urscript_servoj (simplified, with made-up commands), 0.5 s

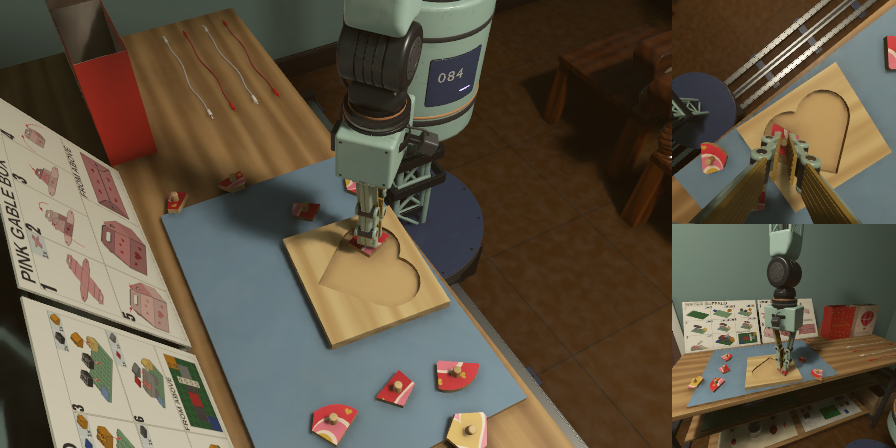R joints 43 41 136 8 2 -95, 418 -359 55, 1 0 -100, 69 -72 0, 10. Torso joints 152. Base. Camera 966 -705 827, -58 30 -76, 46 89 0
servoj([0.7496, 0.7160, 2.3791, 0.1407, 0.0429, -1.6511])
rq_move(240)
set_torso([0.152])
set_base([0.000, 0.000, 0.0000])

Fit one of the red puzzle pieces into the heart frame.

servoj([0.7537, 0.6466, 2.3871, 0.0331, 0.1078, -1.4749])
rq_move(255)
